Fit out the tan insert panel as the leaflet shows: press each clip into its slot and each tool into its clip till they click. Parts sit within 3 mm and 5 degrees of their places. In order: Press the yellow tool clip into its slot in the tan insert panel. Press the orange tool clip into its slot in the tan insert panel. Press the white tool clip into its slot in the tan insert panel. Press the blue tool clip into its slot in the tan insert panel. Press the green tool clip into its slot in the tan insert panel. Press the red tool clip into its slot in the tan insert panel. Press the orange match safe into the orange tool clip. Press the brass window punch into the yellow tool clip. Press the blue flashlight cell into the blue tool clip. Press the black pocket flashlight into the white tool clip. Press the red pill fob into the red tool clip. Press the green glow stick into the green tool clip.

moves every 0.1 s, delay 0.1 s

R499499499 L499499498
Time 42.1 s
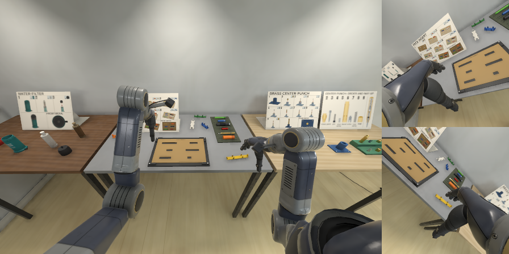C536 R564609342500600500478500597096t515488623i521606624m504606625r487607622l472604602e577625282 L456588363500600500522500403096t515512623i521394624m504394625r487393622l472396602e450599294 E487537

Rt500499499i500502499
Rt500492497i500509496m500505498r500503499
Rt498485492i500518489m500512493r500509495l499505497
Rt500480488i500521486m500520487r500516490l499511492
Rt500484487i500515488m500515488r500517488l498518484 L499500499
Rt499490491i500509492m500510492r500511491l499513487
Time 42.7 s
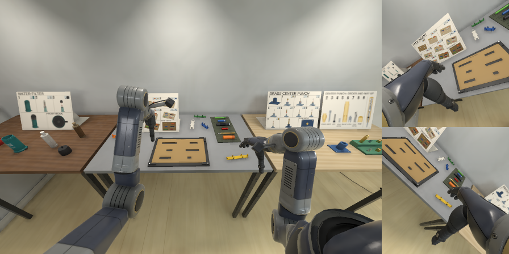C536 R564609342500600500478500597096t514474616i521621616m504618619r487615617l471609599e577625282 L456588363500600500522500403096t515512623i521394624m504394625r487393622l472396602e450599294 E487537

Rt500496494i500504495m500506494r500507494
Rr500505495l499504495
Rt501501500i500499501m501500500r500502499l500502498
R500501500500498500500t501508507i500489509m500489509r500489509l502495506 L495500496501499500500
R500503503500495499500t500512510i500489510l502491509 L487500493502498500500
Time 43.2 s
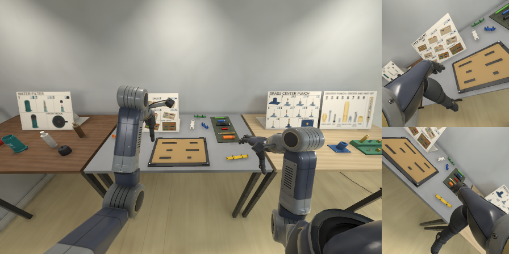C536 R564609342500600500478500597096t515464606i521629607m504630609r487629606l469624584e577625282 L456588363500600500522500403096t515512623i521394624m504394625r487393622l472396602e450599294 E487537

R501505508501492499500i500487509m500488509r500487509l502491509 L477501488503497500500
R502508512501489499500t500508505i500487508m500488508r500487508l501490509 L468502484503495501500
R502510514501486499500t500505503i500487507m500488507r500487506l500491508 L462503481504494502500
R503511516501484499500t500504503i500489506m500488505r500488504l500490508 L457503479505494502500
R503512517501483499500t500504502i500491503m500495502r500495501l500492505 L455503478505493501500
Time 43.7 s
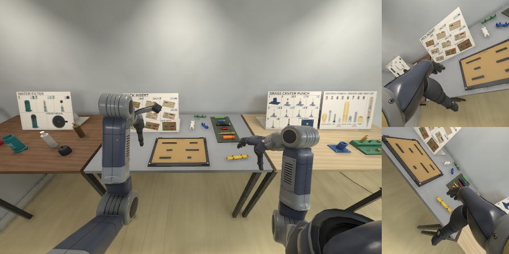C536 R565613347502600500460500592096t515478617i521610622m504611623r487609620l472610598e578625282 L442589357498600506529506405096t515512623i521394624m504394625r487393622l472396602e444606290 E487537

R503512517502483498500t500505503i500497502m500496501r500496500l500495503 L456504477505493502500
R503512517502484498500t500508504i500497501m500496500r500498500l500499501 L456504476505493502500
R503512517502484499500t500509504 L456503475504493502500
R503512517502483499500t500504501i500496501m500499500l500498501 L457503475504493503500
R503512516502483499500t500514503i500490502m500495501 L458504475505493503500
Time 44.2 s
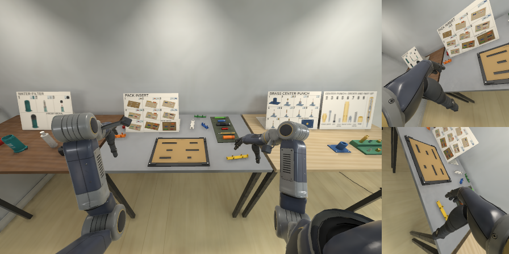C536 R567620358504600503433500574096t515487623i521601625m504602625r487601621l472603603e580622285 L418591345493599515541516411096t515512623i521394624m504394625r487393622l472396602e435615282 E487537

R504512517502483499500t500501501i500501500m500499500 L458504474505493502500
R504512517502483499500t500498500 L458504473505493503500
R503512517502483499500t500499500i500505499l500502499 L458504472504493503500
R503512517502483499500t500501500m500501500 L459503472504493503500
R503512517502484499500 L459503472505492503500
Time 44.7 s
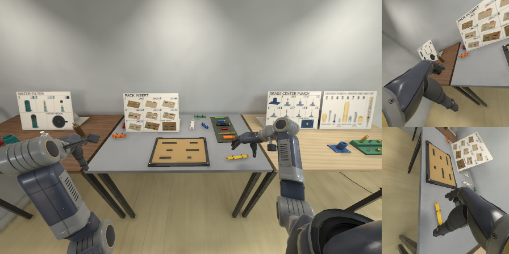C536 R569628368504600507412500548095t515491624i521601626m504600625r487601621l472599605e583616291 L394594331486596523552527419096t515512623i521394624m504394625r487393622l472396602e429622272 E487537

R504512516502484499500 L460504472504492503500
R504513516502483500500 L465504474503494503500
R504514516502483500500 L472503479503495503500
R503515515502483499500 L481501486503497502500
R503516514502483499500 L489501492501498501500
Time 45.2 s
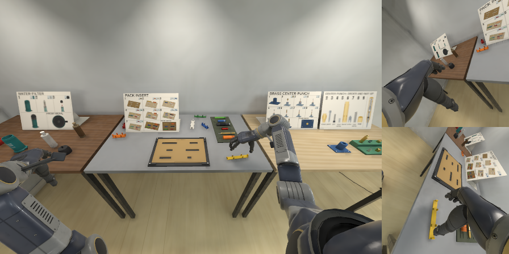C536 R571635378501599511401499517093t515493624i521601626m504601625r487601621l472600605e584607301 L374596317477593528560536428096t515512623i521394624m504394625r487393622l472396602e426626263 E487537

R503515510502485500500 L495500496
R502513505502489500500
R500509502502492500500
R500505500501495500500
hold
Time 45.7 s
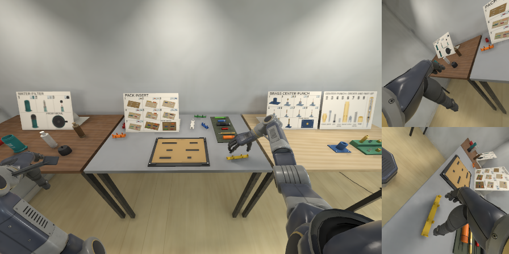C536 R572643383498599513400499491093t515493624i521601626m504601625r487601621l472600605e582597309 L371596315476593528561537430096t515512623i521394624m504394625r487393622l472396602e425626262 E487537

hold
hold
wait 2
R499499497 L499500498
hold
hold
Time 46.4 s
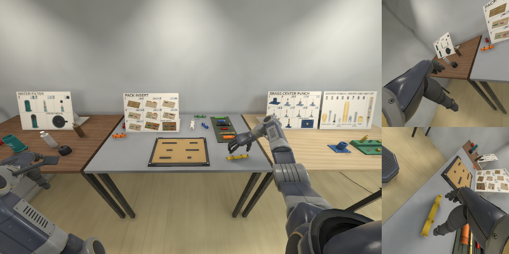C536 R572644383498599514401499490093t515493624i521601626m504601625r487601621l472600605e582597310 L371596315476593528561537430096t515512623i521394624m504394625r487393622l472396602e425626262 E487537

L500499498
hold
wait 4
R500508498
R500518498
R499520498
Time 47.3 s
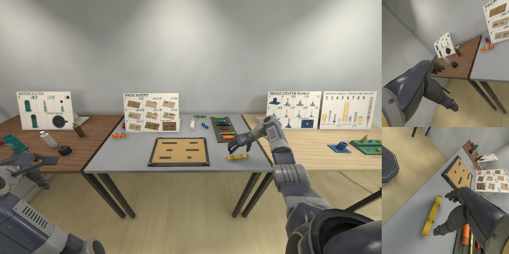C536 R572645383498599514401499490093t515493624i521601626m504601625r487601621l472600605e582597309 L371596315476593528561537430096t515512623i521394624m504394625r487393622l472396602e425626262 E487537

R500516499
R500511499
R500506499
hold
hold
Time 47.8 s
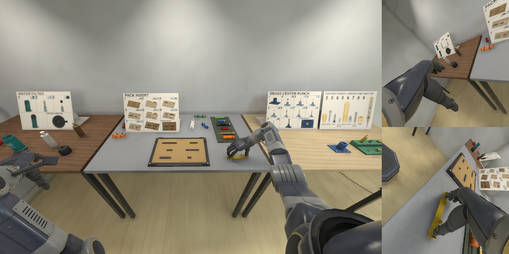C536 R572654383498599514401499490093t515493624i521601626m504601625r487601621l472600605e580598310 L371596315476593528561537430096t515512623i521394624m504394625r487393622l472396602e425626262 E487537

R499499498
hold
hold
Rt500496499i500504499m500505500r500504500l500504498
R500501499t500487495i500514494m500513496r500513496l500512492
R500502499t500484493i500515493m500514494r500516493
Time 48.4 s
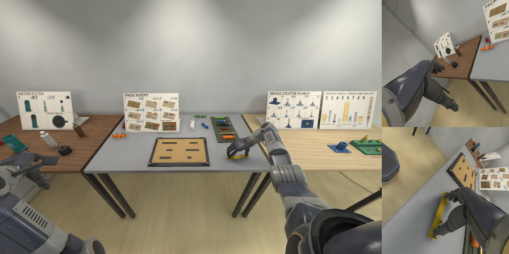C536 R572654383498599514401499490094t515493624i521601626m504602625r487602622l472601604e580598310 L371596315476593528561537430096t515512623i521394624m504394625r487393622l472396602e425626262 E487537

R499501499501500499500t503487493i500512493m500512493r500510495
R499502499t500485492i500514492m500506496r500506497l500504497
R500503499t497483491i500516490r500502499l500504497
R500503499t497481491i501519489
Rt498480490i501522488l499504497
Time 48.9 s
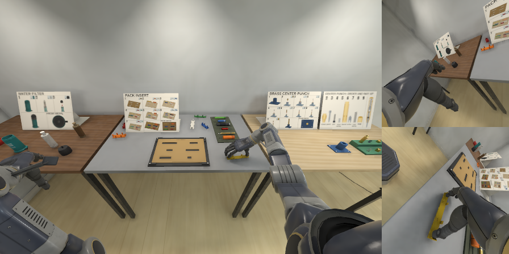C536 R572655384498599514401500490096t516488621i520604622m504618618r487618615l473611598e580598310 L371596315476593528561537430096t515512623i521394624m504394625r487393622l472396602e425626263 E487537

Rt498477488i502525487
Rt500484493i501520492l499502498
R500502499t500489495i501514496m500499501
R500504499t500496497i500511498m500497501
Rt500501499i500506499m500495501
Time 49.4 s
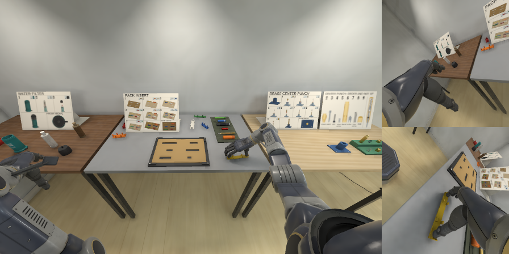C536 R572655384499599514401501490096t515489622i521605620m504618618r487618615l472613596e580598310 L371596315476593528561537430096t515512623i521394624m504394625r487393622l472396602e425626263 E487537

Ri500505500m500497501
Rt500497499i500506499m500500501
Rt500495499i500507499m500502500
R499503498t500491497i501509497m500502499
R499497498t500490497m500502499
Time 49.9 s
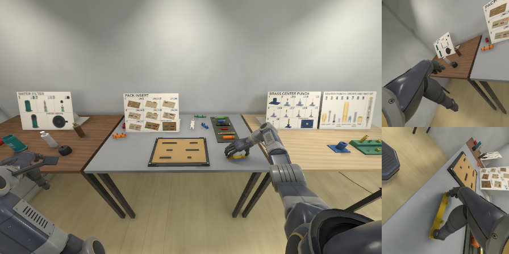C536 R572655384499599515401501490096t515490621i520606622m504615620r487618615l472612596e580598311 L371596315476593528561537430096t515512623i521394624m504394625r487393622l472396602e425626263 E487537

R499488498i501510496
R498474496500501500500t500489496
R495466491500502500500t499488496i500511496m500501500e509506491
R488468481500503501500
R481475472500504501500
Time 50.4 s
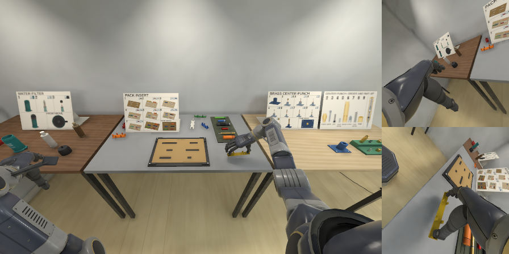C536 R570644381499599514400501492096t516489621i521605622m504617619r487618615l472612596e582600307 L371596315476593528561537430096t515512623i521394624m504394625r487393622l472396602e425626262 E487537

R477485467499504500500
R475493464499504500500
R473497462500504501500
R474499462500504501500
R478499468499503501500
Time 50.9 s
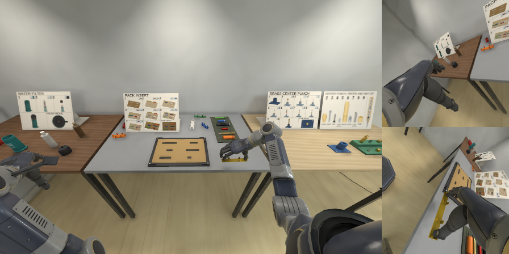C536 R557638362500599515400500500096t515489621i521605622m504617619r487618615l472613596e581617292 L371596315476593528561537430096t515512623i521394624m504394625r487393622l472396602e425626262 E487537

R483499476499502500500
R489500484500501500500t500488495
R494500491500501501500
R498500496
hold
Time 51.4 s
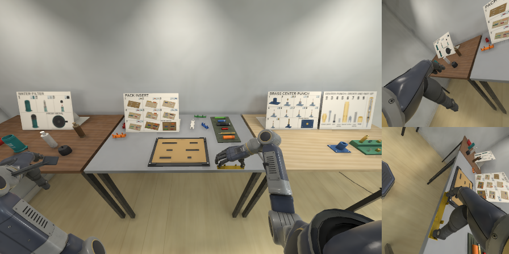C536 R550638353500599514400499504096t516489621i521605622m504617619r487618615l472613596e576625283 L371596315476593528561537430096t515512623i521394624m504394625r487393622l472396602e425626263 E487537

Rt499488496
hold
hold
B503503500
B509508500
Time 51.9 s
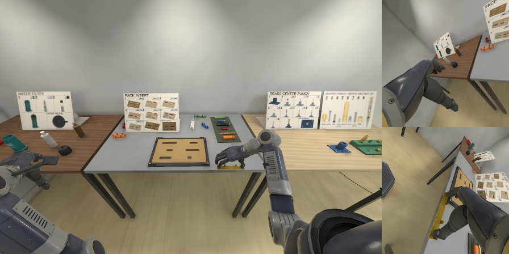C536 R550638353500599514400499504096t516489621i521605622m504617619r487618615l472613596e576625283 L371596315476593528561537430096t515512623i521394624m504394625r487393622l472396602e425626263 E487537

B516515500
L496502502500500500500 B522521500
L496502501 B528527500
R497499500500500499500 B533532500
R499499499 B537536500
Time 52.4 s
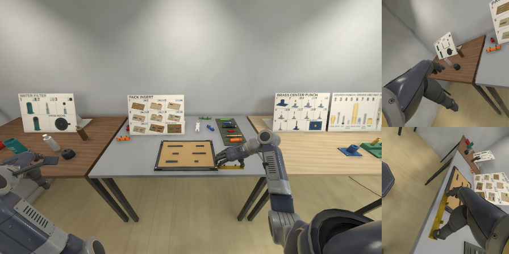C536 R550638353500599514400499504096t516489621i521605622m504617619r487618615l472613596e577625282 L370596316475593528561537430096t515512623i521394624m504394625r487393622l472396602e427626261 E487537

B541539499
B545542499
B547545500
B548547500
B549547500
